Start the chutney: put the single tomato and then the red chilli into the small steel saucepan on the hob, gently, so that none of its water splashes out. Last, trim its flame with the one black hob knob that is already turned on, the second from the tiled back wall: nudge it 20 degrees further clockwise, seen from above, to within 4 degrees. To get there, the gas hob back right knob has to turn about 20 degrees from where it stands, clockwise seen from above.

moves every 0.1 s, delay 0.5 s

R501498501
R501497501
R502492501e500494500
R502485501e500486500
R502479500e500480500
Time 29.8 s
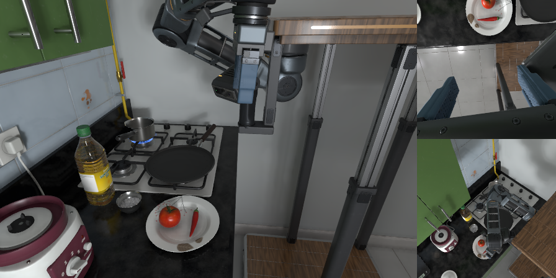C528 R520541371494600501501499600094e478510443

R501474501e501477500
R501472501e501477500
R501475501e500478500
R501476501e500478500
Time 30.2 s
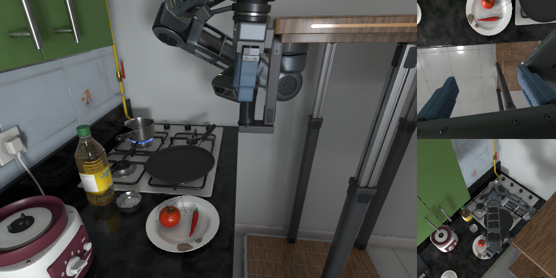C528 R520539371494600501501499600094e478509443

R502477501e500478500
R502477501e500478500
R502477500e500478500
R501478501e500479500
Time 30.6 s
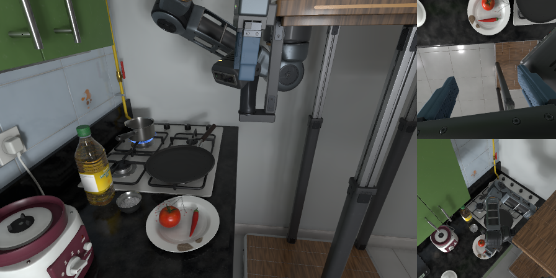C528 R520529371494600501501499600094e478499443

R501477501e500480500
R501478501e500480500
R502478501e500479500
R502478501e500479500
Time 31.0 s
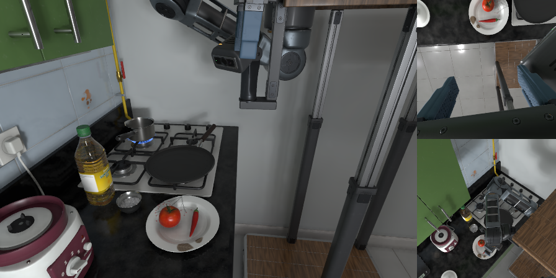C528 R520520371494600501501499600094e478490443

R501479501e499480500
R501483501e498482500
R502490501e498489500
hold
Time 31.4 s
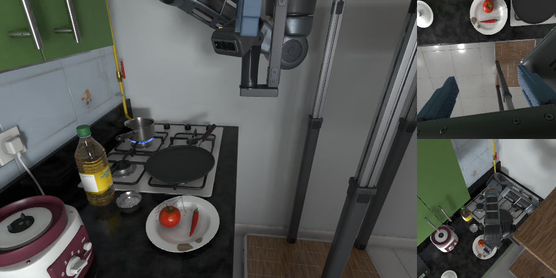C528 R520510371494600501501499600094e478479443

hold
hold
hold
hold
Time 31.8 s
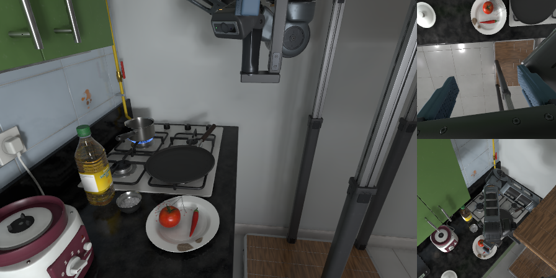C528 R520504371494600501501499600094e477472443

R493505494500499502500
R483512487500499504500
R473521481500498507500
R467526478499498509500
R463532479499497510500
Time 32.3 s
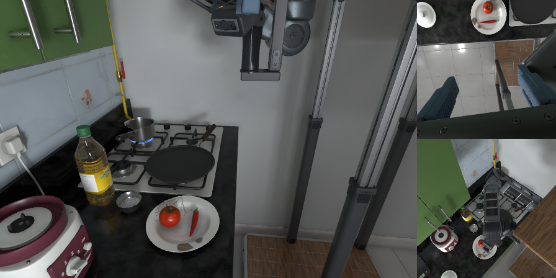C528 R520503371494600501501499600094e478472442

R462534483499497510500e492520496
R462537487499497510500
R463540491499497511500
R465541496499497511500
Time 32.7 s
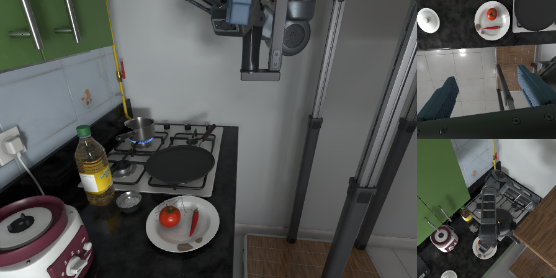C528 R513509367489599501500499600094e477474441

R467542500499497511500
R468544502500497511500
R471544504500496510500
R474546506499496510500
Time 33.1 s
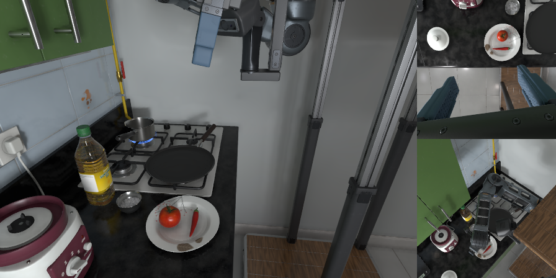C528 R495526358474596499495499600094e473483439

R478547509499497509500
R483548512499497509500
R488549515499497508500
R495548517499497506500
